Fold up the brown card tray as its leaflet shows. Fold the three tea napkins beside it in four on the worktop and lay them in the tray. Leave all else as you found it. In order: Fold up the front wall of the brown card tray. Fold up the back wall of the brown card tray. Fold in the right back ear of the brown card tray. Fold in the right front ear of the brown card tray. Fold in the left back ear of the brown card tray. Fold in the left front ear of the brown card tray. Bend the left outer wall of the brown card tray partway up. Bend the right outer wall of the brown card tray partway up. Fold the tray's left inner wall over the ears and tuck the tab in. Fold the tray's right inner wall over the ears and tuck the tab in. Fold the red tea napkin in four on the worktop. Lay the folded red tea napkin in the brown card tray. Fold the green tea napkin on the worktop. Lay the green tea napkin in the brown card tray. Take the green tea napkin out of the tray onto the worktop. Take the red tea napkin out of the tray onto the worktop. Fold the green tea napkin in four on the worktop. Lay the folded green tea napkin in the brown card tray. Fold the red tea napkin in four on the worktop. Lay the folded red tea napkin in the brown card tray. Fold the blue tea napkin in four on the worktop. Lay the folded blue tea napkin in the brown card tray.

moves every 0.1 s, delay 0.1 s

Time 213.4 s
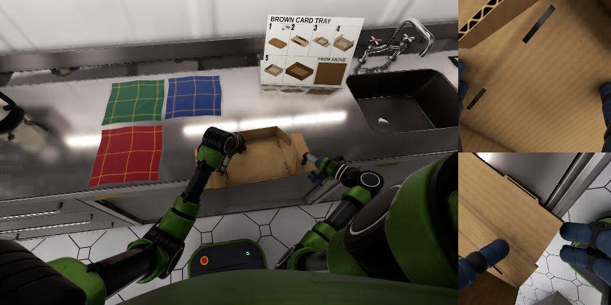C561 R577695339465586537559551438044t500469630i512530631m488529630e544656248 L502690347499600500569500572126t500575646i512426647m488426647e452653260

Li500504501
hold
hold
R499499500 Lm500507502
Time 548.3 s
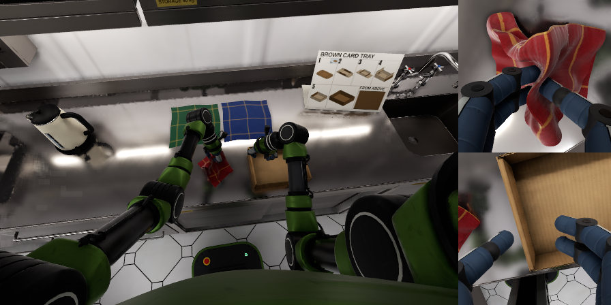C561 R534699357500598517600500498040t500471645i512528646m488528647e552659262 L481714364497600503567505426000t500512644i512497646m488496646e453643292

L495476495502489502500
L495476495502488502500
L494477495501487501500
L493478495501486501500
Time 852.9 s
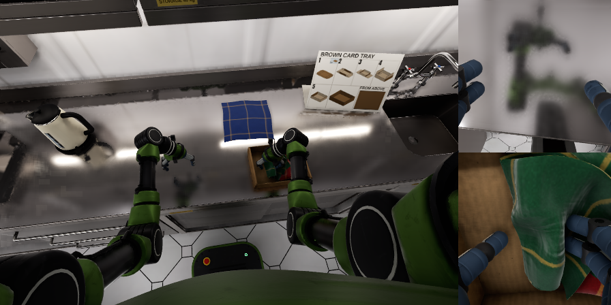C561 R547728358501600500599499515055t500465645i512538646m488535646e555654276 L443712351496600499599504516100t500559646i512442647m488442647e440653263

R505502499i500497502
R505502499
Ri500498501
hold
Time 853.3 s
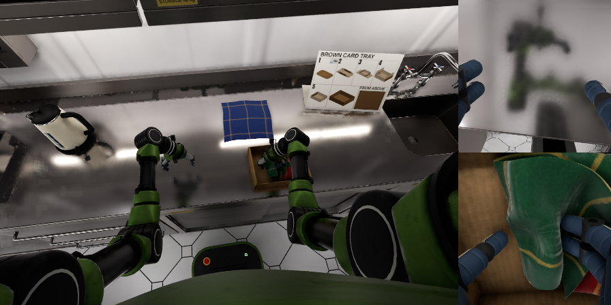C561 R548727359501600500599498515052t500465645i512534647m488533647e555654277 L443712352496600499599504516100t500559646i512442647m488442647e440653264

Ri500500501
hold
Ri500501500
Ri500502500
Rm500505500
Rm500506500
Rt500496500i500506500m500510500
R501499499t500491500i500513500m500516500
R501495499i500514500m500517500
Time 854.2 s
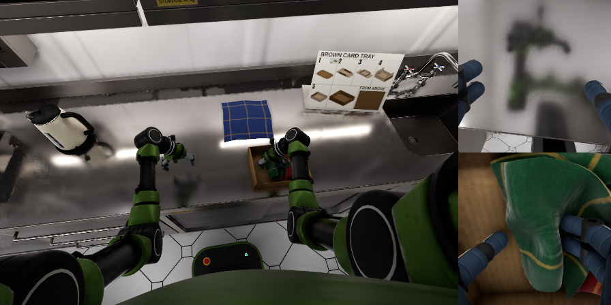C561 R548728359501600500599498515053t500464645i512534646m488535646e555654277 L443712352496600499599504516100t500559646i512442647m488442647e440653263

R501491499500501502500i500513500m500514499
R500486499i500507500m500508499
R500483498i500499500m500497500
R499480498501500501500i500495500m500492500
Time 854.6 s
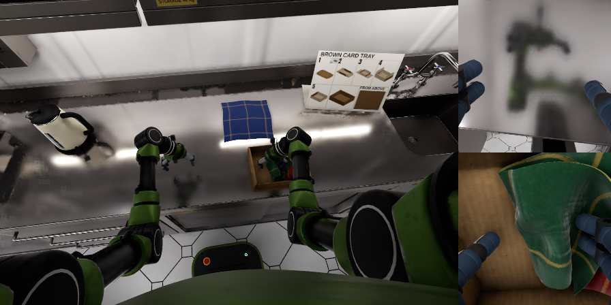C561 R548726358500600500599500514077t500456645i512548647m488552646e555654276 L443712351496600499599504516100t500559646i512442647m488442647e440653263

R500478499
R500475500502501501500m500495500
R500473501502501501500
R501472504503502501500
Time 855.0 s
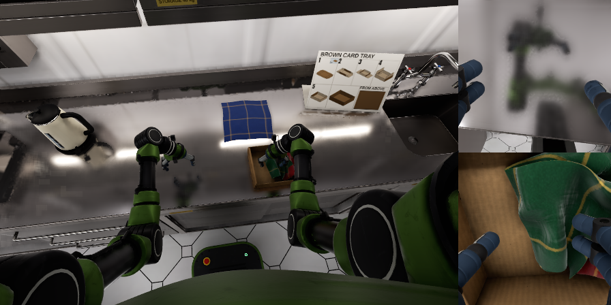C561 R548719358499600501599501514071t500456645i512544647m488544646e555654275 L443712351496600499599504516100t500559646i512442647m488442647e440653263

R502473506504503500500
R502474508505503500500
R502475509505503500500
R502477510505503501500
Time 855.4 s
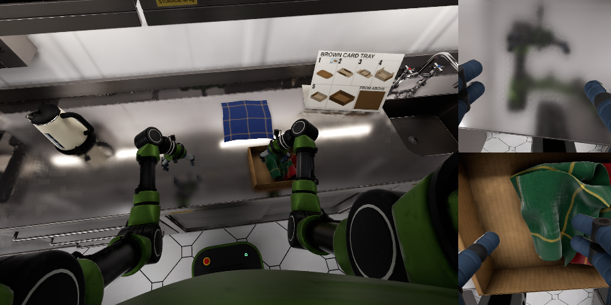C561 R549712360499600504599501512071t500456645i512544647m488543646e555655273 L443712351496600499599504516100t500559646i512442647m488442647e440653263

R502479510505503501500
R502482509504503501500
R502487506503502500500
hold
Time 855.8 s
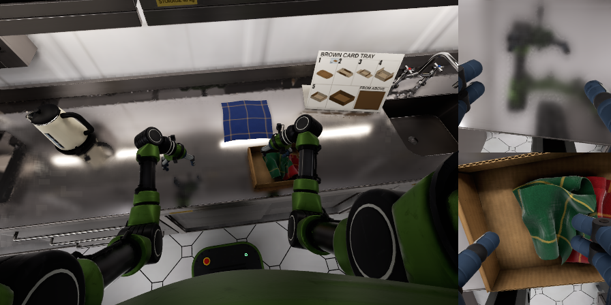C561 R549704364498599510600501508071t500456645i512544647m488543646e555655274 L443712351496600499599504516100t500559646i512442647m488442647e440653263

R501496500501501500500
R500498499
hold
hold
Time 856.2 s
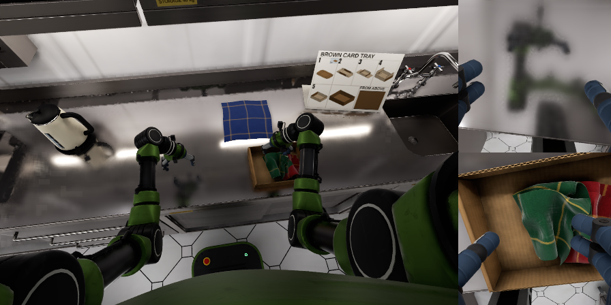C561 R550702365498599512600501507071t500456645i512544647m488543646e555655274 L443712351496600499599504516100t500559646i512442647m488442647e440653263

R503502499501497500500t500504500i500496500m500495500 L490499499501500500500
R506504500502494500500t500512500i500488500m500488500 L480498498502500500500
R509506500503491500500t500512500i500488500m500488500 L468498497503500499500
R511507500504489500500t500512500i500488500m500488500 L461498497504500499500
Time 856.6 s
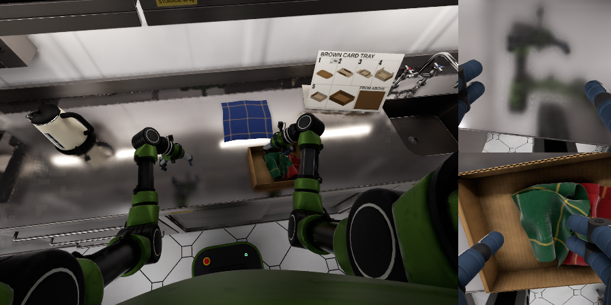C561 R551706366498599513600501509056t500463645i512537647m488536646e555657275 L440715354496600500599504515100t500559646i512442647m488442647e439656266

R513508500505487500500t500503500i500497500m500498500 L454497497505499499500
R515509501505485501500t500513497i500490498m500490498 L449497496505499500500
R517510501506484501500t500502500i500498500m500499500 L444496496506499500500
R518511502506483501500t500513497i500490498m500490498 L441497496506499500500
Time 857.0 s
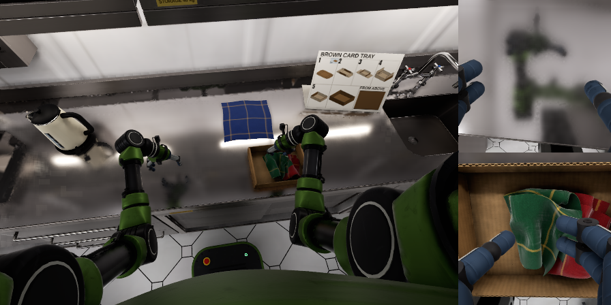C561 R555706365495598517597501524035t500475644i512527646m488527646e556654275 L426711351497600505599502517100t500559646i512442647m488442647e436653262

R518512501506483501500t500497501i500500501m500500501 L441497496506499500500
R518511501505483502500 L442497496506499500500
R516510501505485502500 L447497495505499501500
R515509501504486502500 L452497495505499501500
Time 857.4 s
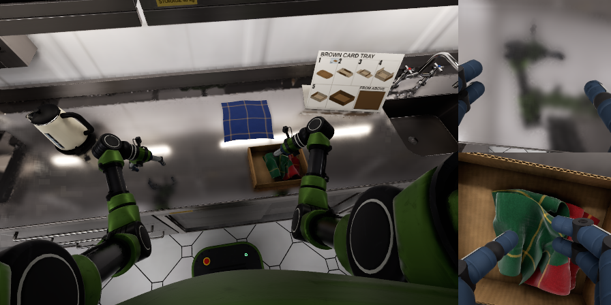C561 R560710366490597522591500541034t500474645i512525647m488525646e558654277 L408710350498599512598500518100t500559646i512442647m488442647e431652262

R513508500504488502500 L458497496504499501500
R511506500503490501500 L465497497503499500500
R508504500503493501500 L476498498502500500500
hold
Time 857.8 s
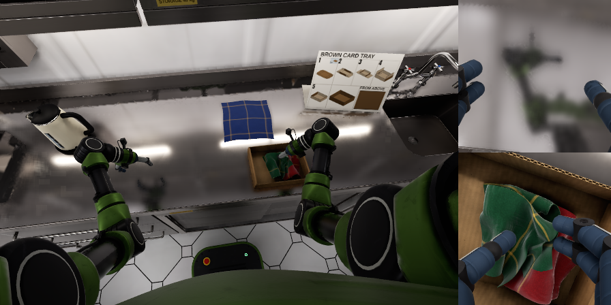C561 R564712367485596524585500553036t500473645i512526647m488526646e561653280 L395710349497599516598500519100t500559646i512442647m488442647e427651264

hold
hold
hold
R501503499499499499500t500503500i500496500m500496500
R501506499499498498500i500497499m500497499
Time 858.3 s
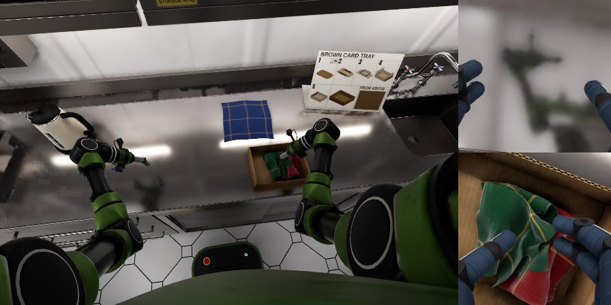C561 R565713367484595525584500555036t500473645i512526647m488525646e561652281 L392710349497599517598500518100t500559646i512442647m488442647e425651264

R501510500499497497500t500513496i500489497m500490497
R502513500499496497500t500502500i500498500m500498500
R502514500499496496500t500510497i500492498m500492498
R502515499499496496500t500496502i500503501m500503502
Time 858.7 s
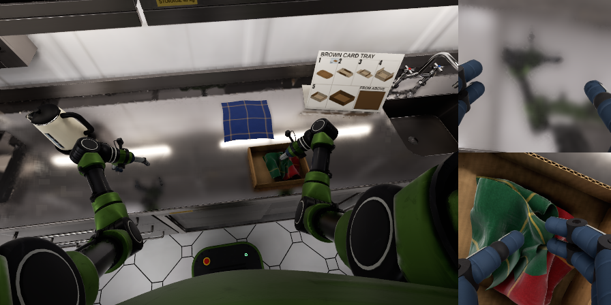C561 R565716367486596523582498557022t500480644i512519645m488519645e561652282 L392710349497599517598500518100t500559646i512442647m488442647e425651264

R502514499500496496500
R502512499500497497500
R501508499500497498500
hold
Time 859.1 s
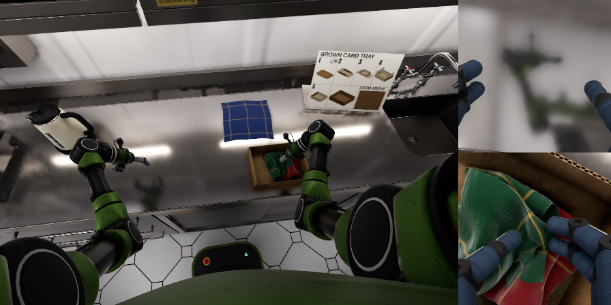C561 R566720367489597522579495561026t500478645i512521646m488521647e561652283 L393710349497599517598500518100t500559646i512442647m488442647e425651264

R500501499
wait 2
Rt500505500i500496501m500495500
hold
Ri500496500m500495500
